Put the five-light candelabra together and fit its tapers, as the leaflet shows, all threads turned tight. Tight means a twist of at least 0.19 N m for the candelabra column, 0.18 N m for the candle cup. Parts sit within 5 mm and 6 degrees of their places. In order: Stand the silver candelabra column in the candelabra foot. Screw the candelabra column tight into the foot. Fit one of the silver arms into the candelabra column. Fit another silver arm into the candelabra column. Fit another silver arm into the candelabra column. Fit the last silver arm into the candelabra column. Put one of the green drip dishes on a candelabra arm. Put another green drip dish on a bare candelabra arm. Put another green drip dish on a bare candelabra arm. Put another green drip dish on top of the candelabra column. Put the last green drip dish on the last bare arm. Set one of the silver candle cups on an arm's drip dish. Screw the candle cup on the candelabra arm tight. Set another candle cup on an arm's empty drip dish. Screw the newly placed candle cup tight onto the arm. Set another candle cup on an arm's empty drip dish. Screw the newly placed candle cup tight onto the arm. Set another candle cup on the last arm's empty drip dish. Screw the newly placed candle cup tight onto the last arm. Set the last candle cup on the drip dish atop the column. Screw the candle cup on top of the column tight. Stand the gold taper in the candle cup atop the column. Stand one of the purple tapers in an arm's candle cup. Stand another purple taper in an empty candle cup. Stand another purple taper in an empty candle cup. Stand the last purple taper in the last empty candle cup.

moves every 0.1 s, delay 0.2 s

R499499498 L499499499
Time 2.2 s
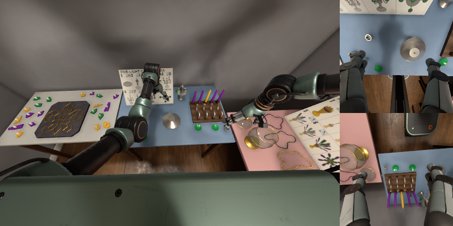C557 R587627314500600500400500497126t500425646i512574647m488574647e623514268 L478653372500600500600500502126t500575645i512426647m488426647e463601294

hold
R498499499
R497499499500500502500
R495499499500499503500
R493499500501499504500
R492498501501499505500
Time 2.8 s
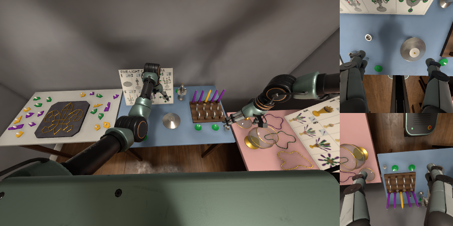C557 R586627314498600500400498497126t500425646i512574647m488574647e623514268 L478653372500600500600500502126t500575645i512426647m488426647e463601294

R490498501501498507500
R488498503501498508500
R487498504502498509500
R486497506503498509500
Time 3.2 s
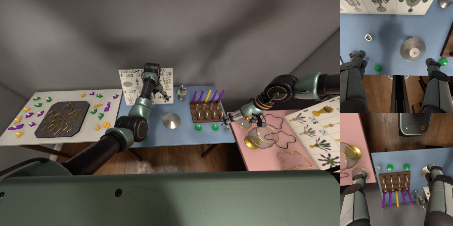C557 R583627315490599501401490495126t500425646i512574647m488574647e624515267 L478653372500600500600500502126t500575645i512426647m488426647e463601294

R485495508504498510500
R484494510504499511500
R484493512506499512500
R485492514507499512500
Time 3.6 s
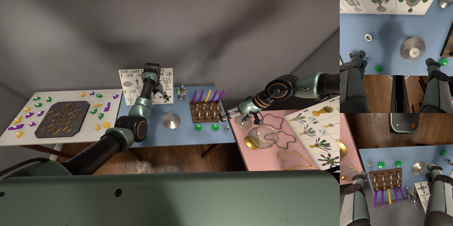C557 R576625319476597504403476492126t500425646i512574647m488574647e624516267 L478653372500600500600500502126t500575645i512426647m488426647e463601294

R486491517509500513500
R488489521511501512500
R490488524512502511500 L499499498
R493486526513502510500
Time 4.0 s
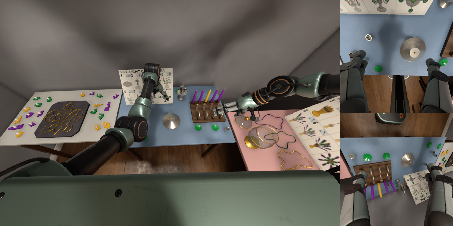C557 R569622328457589516410459487126t500425646i512574647m488574647e627519266 L478653372500600500600500502126t500575645i512426647m488426647e463601294

R497485528514503509500
R502484531516505508500
R507484532516507506500
R513485532517508504500
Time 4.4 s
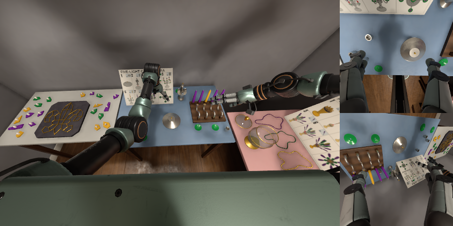C557 R568617339448579532414451482126t500425646i512574647m488574647e627520265 L478653372500600500600500502126t500575645i512426647m488426647e463601294

R519485532516510502500
R526486532516511500500
R532488531515513497500
R539489528514515494500
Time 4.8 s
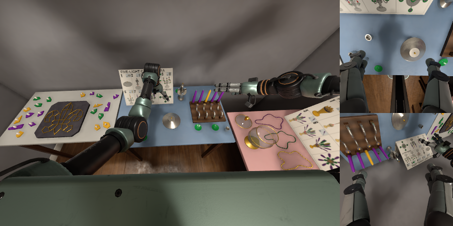C557 R574610355450566556415451482126t500425646i512574647m488574647e629523264 L477653372500600500600500502126t500575645i512426647m488426647e463601294

R549485529514519493500e507511492
R555480525514524493500
R561476520514528493500
R562475511512529493500
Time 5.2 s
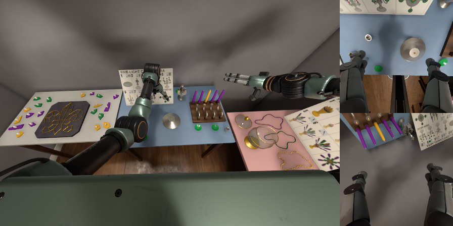C557 R592606368469556577409460493126t500425646i512574647m488574647e632527261 L477653372500600500600500502126t500575645i512426647m488426647e463601294

R555480501508527495500
R554485494505528496500
R552489487501528497500
R548488482497527497500
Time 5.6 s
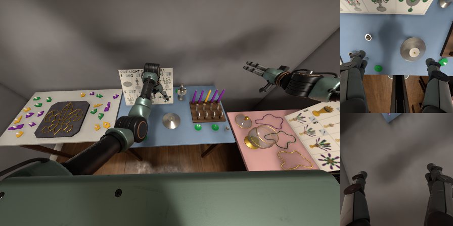C557 R618597374509545589409467526126t500425646i512574647m488574647e636537253 L477653372500600500600500502126t500575645i512426647m488426647e463601294

R546481479493526498500
R541472476490524499500
R533470472487521500500
R525479472485514501500
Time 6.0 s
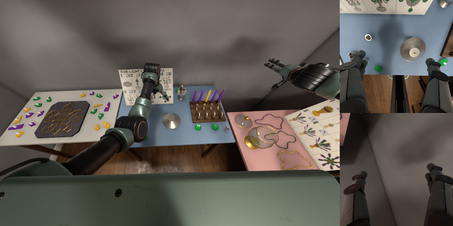C557 R640592367542550575425473560126t500425646i512574647m488574647e638546249 L477653372500600500600500502126t500575645i512426647m488426647e463601294

R518493478484504503500
R511507486485495504500
R505514493488490503500
R501516496489487504500e501520500
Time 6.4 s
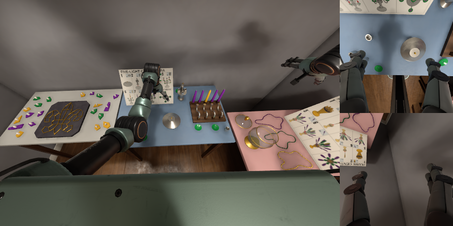C557 R650588358548568555434487574126t500425646i512574647m488574647e639546247 L477653372500600500600500502126t500575645i512426647m488426647e463601294

R496515498491486504500e501523501
R493515500493485504500e500527502
R491515501494483505500
R489513501495483505500
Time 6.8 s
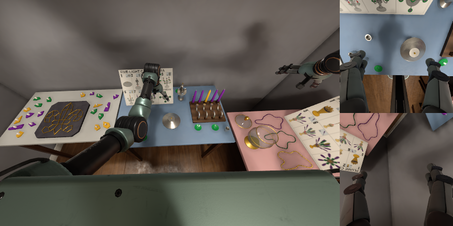C557 R649595358535577553422492562126t500425646i512574647m488574647e638552247 L477653372500600500600500502126t500575645i512426647m488426647e463601294

R489512501496483503500
R492511500495483501500
R496509497494484499500
R500509492492485496500
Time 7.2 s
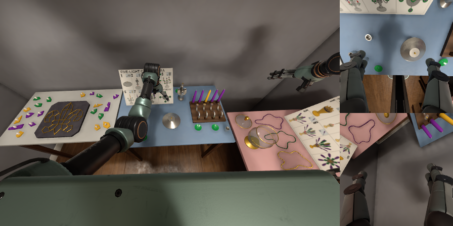C557 R645601359517583554410492542126t500425646i512574647m488574647e638561248 L477653372500600500600500502126t500575645i512426647m488426647e463601294

R505508487489486493500
R507506484488487492500
R507505483488487493500
R506505483487488494500
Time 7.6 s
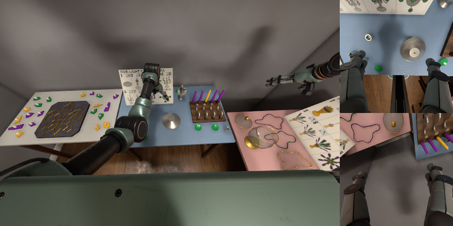C557 R646605356512588545402502522126t500425646i512574647m488574647e636569251 L477653372500600500600500502126t500575645i512426647m488426647e463601294

R503505484488488495500
R501504485489488496500
R501503485489489497500
R500502487490490498500
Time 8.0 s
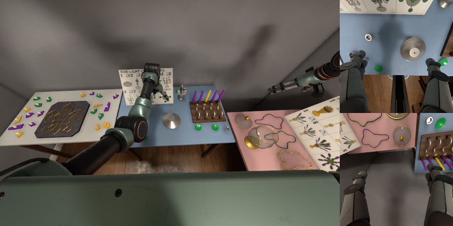C557 R649608350512594531401512502126t500425646i512574647m488574647e634574255 L477653372500600500600500502126t500575645i512426647m488426647e463601294

R499501488491490499500
R498501489492491499500
R498501490493492499500
R497500491494493500500
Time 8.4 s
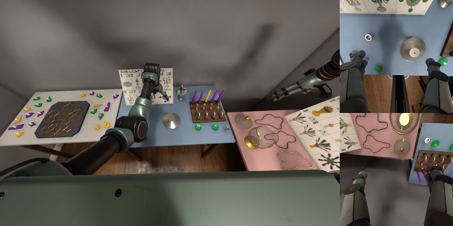C557 R649609345510598520402513485126t500425646i512574647m488574647e632577258 L477653372500600500600500502126t500575645i512426647m488426647e463601294

R497499492495494501500
R498499493495495500500
R498499494496495500500
R497499495498497500500
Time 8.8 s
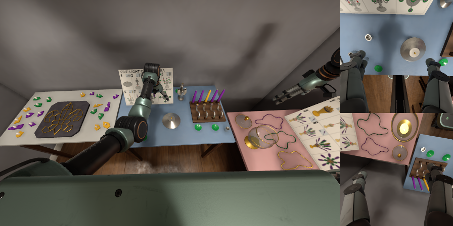C557 R648610342508599512404511474126t500425646i512574647m488574647e631579260 L477653372500600500600500502126t500575645i512426647m488426647e463601294

R498499496499498500500
hold
hold
hold
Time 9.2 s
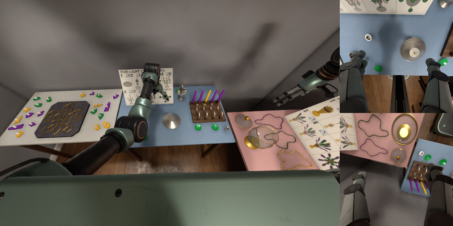C557 R648610341508599509405510470126t500425646i512574647m488574647e630579261 L477653372500600500600500502126t500575645i512426647m488426647e463601294

hold
R498498498
R497497497
hold
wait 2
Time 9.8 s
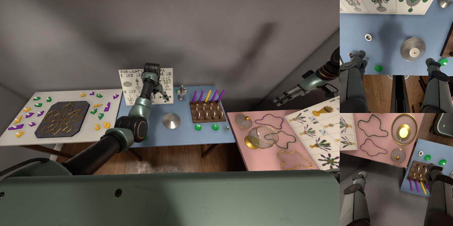C557 R648610340508599509405510470126t500425646i512574647m488574647e630579261 L477653372500600500600500502126t500575645i512426647m488426647e463601294

R499499498 L486500504506498495500
L472502509512495491500
L458503508517493486500
L454500504521493484500
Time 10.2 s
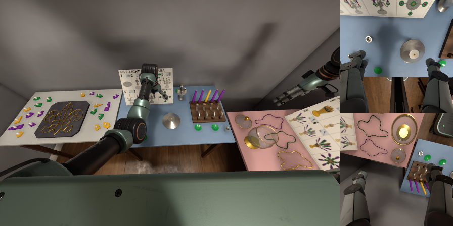C557 R648610340508599509405510470126t500425646i512574647m488574647e630579261 L474653374504600505600496504126t500575645i512426647m488426647e461603293

L457497496524494487500
L465493487525496491500
L473490478527497494500
L476488471529497497500
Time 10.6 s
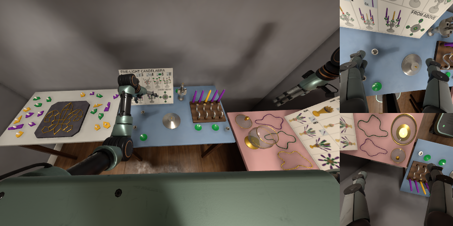C557 R648610340508599509405510470126t500425646i512574647m488574647e631579261 L458653375521591536596475509126t500575645i512426647m488426647e448618279

L478485462529496501500
L479481456529496504500
L480478449529497507500
L482475447527499510500
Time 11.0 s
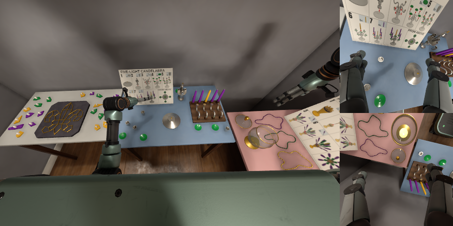C557 R648610340508599509405510470126t500425646i512574647m488574647e631579261 L448647363520569570596471502126t500575645i512426647m488426647e438630251

L482472444524501516500
L483472447522503521500
L486476455520504524500
L489482468517503522500
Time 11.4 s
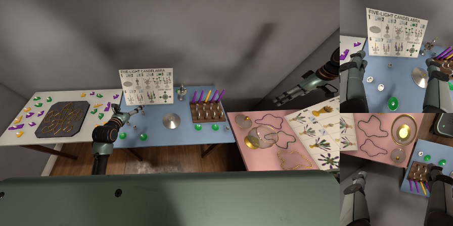C557 R648610341508599509405510470126t500425646i512574647m488574647e631579262 L440635342510542590599490494126t500575645i512426647m488426647e431629216

L493490482511502515500
hold
hold
hold
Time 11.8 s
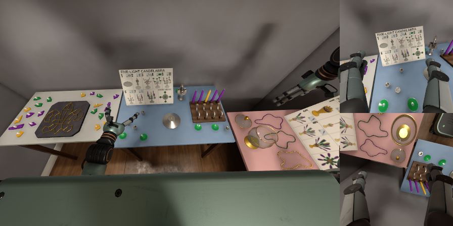C557 R648610341508599509405510470126t500425646i512574647m488574647e630580263 L437628331506525597598517490126t500575645i512426647m488426647e425620196

R499498498
hold
L498499497
L497499497
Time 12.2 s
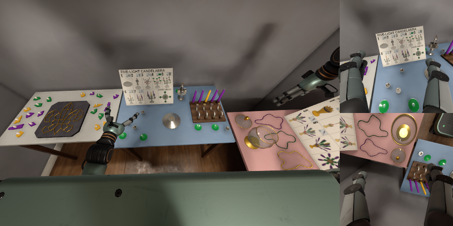C557 R648610341508599509405510470126t500425646i512574647m488574647e631579262 L437629331506525597598517490126t500575645i512426647m488426647e425620196

hold
hold
hold
hold
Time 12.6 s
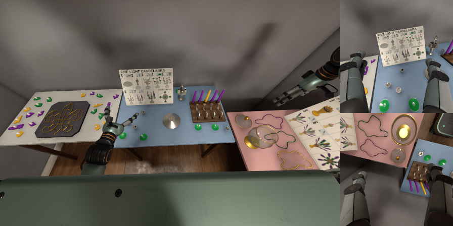C557 R648610341508599509405510470126t500425646i512574647m488574647e631579262 L437628331506525597598517490126t500575645i512426647m488426647e424619195

B500500502
B501501509
B503502521
B505502534
B506503545
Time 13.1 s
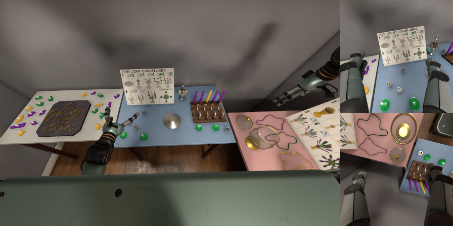C557 R648610341508599509405510470126t500425646i512574647m488574647e630579263 L436628331506525597598517490126t500575645i512426647m488426647e423620196

B508504555
B509505563
B510506571
B510507577
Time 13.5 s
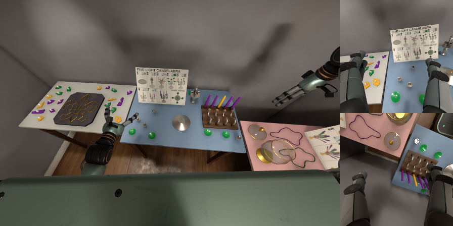C557 R648610341508599509405510470126t500425646i512574647m488574647e631579258 L436628331506525597598517490126t500575645i512426647m488426647e423620197

B510507579
B511506580
B511506578
B510506575
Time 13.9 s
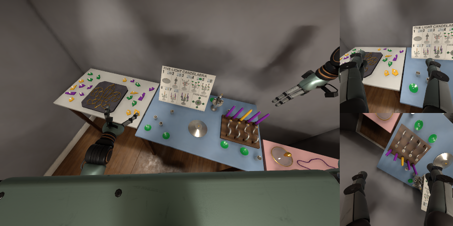C557 R648610341508599509405510470126t500425646i512574647m488574647e631579262 L437629331506525597598517490126t500575645i512426647m488426647e424619195

B509506569
B508505560
B507504553
B506503543
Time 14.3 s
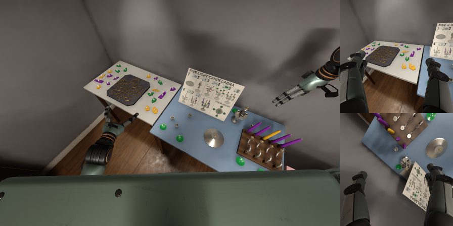C557 R648610341508599509405510470126t500425646i512574647m488574647e632579258 L437629330506525597598517490126t500575645i512426647m488426647e423619196

B504502531
B502501518
hold
hold
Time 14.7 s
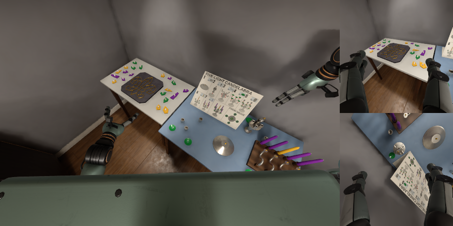C557 R648610340508599509405510470126t500425646i512574647m488574647e631579261 L437629330506525597598517490126t500575645i512426647m488426647e424619195

hold
hold
hold
hold
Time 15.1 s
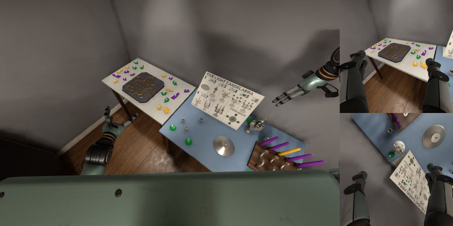C557 R648610341508599509405510470126t500425646i512574647m488574647e631579262 L437628331506525597598517490126t500575645i512426647m488426647e423619195

R499502499e500503500 L499503499e500503500
R499507498e500509500 L499508498e500509500
R499511498e500513500 L499512498e500513500
R499509498e500512500 L499510499e500512500
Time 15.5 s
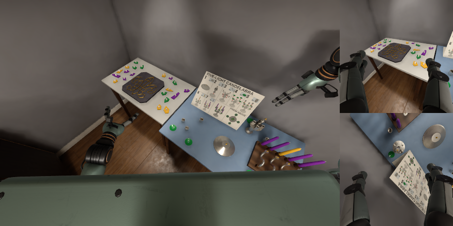C557 R648610341508599509405510470126t500425646i512574647m488574647e631579262 L437629331506525597598517490126t500575645i512426647m488426647e424619195

hold
R499499499
hold
hold
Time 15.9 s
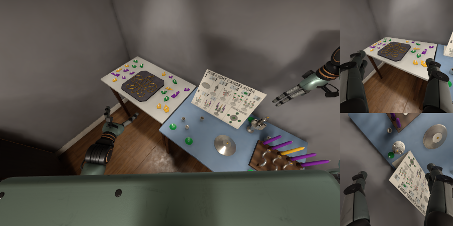C557 R648610341508599509405510470126t500425646i512574647m488574647e631579262 L437628331506525597598517490126t500575645i512426647m488426647e424620195

hold
R500511498499501501500t500507500i500494500m500494500
R501525497498503502500t500512500i500488500m500488500
R502539497497505503500t500511500i500489500m500489500
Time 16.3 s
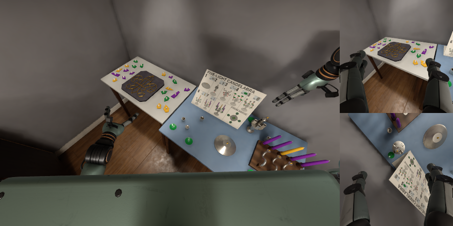C557 R648610341508599509405510470126t500425646i512574647m488574647e631579262 L437628331506525597598517490126t500575645i512426647m488426647e424619195

R504547496496506504500t500509499i500490499m500490499
R504551496496507504500t500507500i500489500m500489500
R503550496497508503500t500506500i500489500m500489500
R501539497498507502500t500506500i500488500m500488500
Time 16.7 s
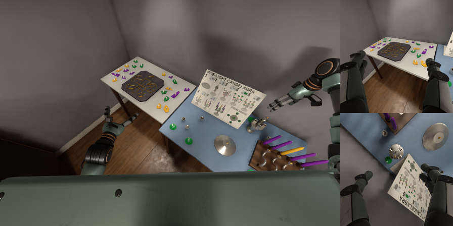C557 R650628339503600503403503476103t500439646i512559647m488559647e628585262 L437628331506525597598517490126t500575645i512426647m488426647e424620195

R500526497499505501500t500506500i500489500m500489500
R500514498t500507500i500489500m500489500
R499507499t500508500i500495500m500495500
R499503499500501500500t500509500i500495500m500495500
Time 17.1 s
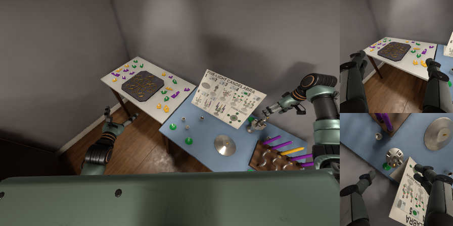C557 R650643338500600500401500485081t500447646i512545647m488545647e624591263 L437628331506525597598517490126t500575645i512426647m488426647e423619195

Rt500509500
Rt500499500i500497500m500497500
Rt500508499i500490499m500490499
Rt500501500i500499500m500499500
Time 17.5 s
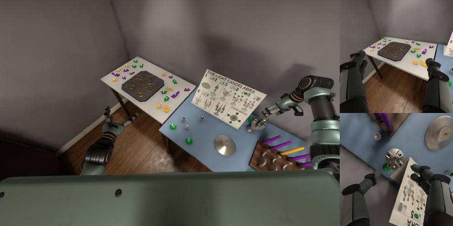C557 R650645339500600500401500486066t500457646i512540647m488540647e623592264 L437628331506525597598517490126t500575645i512426647m488426647e424619195

Rt500511499i500495499m500495499
R499501499t500501500i500505500m500505500
R499512499500499499500i500504500m500504500
R499525498499498499500t500497500
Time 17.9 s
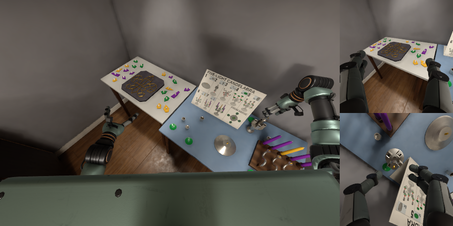C557 R650645339500600500401500486055t500462645i512535646m488535646e623592264 L437628331506525597598517490126t500575645i512426647m488426647e424619195

R499533498
R499535499
R499530499
R499525499
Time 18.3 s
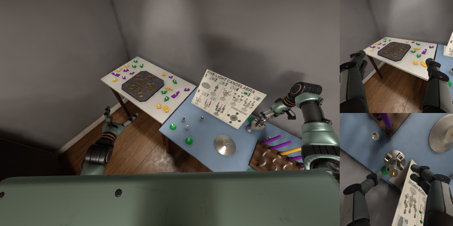C557 R650656338500600499401500484061t500460645i512539646m488539646e620596265 L437628331506525597598517490126t500575645i512426647m488426647e424620195

R500521499
R499519499
R499515499
R499510499
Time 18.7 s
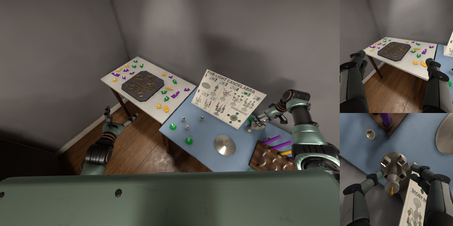C557 R651667338500600499401500484062t500460645i512539646m488539646e617600267 L437628331506525597598517490126t500575645i512426647m488426647e424619195

R499505499
R499502499
R499500499
hold
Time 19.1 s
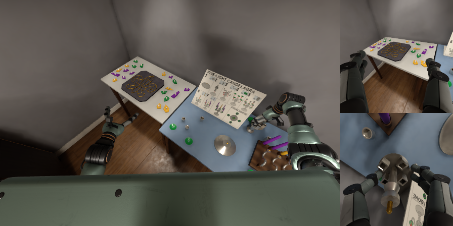C557 R650672338501600499401500484062t500460645i512539646m488539646e615601268 L437628331506525597598517490126t500575645i512426647m488426647e424619195

R499499499
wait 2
Rt500505500i500495500m500495500
hold
Rt500505500i500495500m500495500
Rt500505500i500495500m500495500
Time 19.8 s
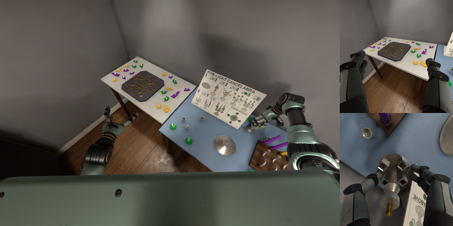C557 R650672338501600499401500484058t500462645i512537646m488537646e615601268 L437628331506525597598517490126t500575645i512426647m488426647e424619195

Rt500505500i500495500m500495500
Rt500505500i500495500m500495500
Rt500505500i500495500m500495500
Rt500501500i500495500m500495500
Rt500499500i500495500m500495500
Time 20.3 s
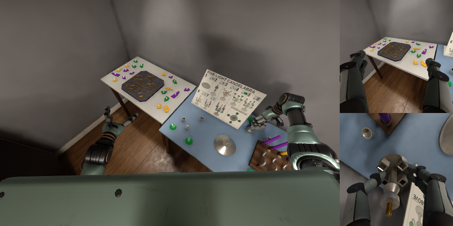C557 R650672338501600499401501484045t500469645i512531647m488531647e615601268 L437628331506525597598517490126t500575645i512426647m488426647e424619195

Ri500499500m500495500
Rt500506499i500497499m500497499
Rt500517495i500490497m500491497
Rt500525492i500483495m500484495
Rt500518494i500487496m500487496
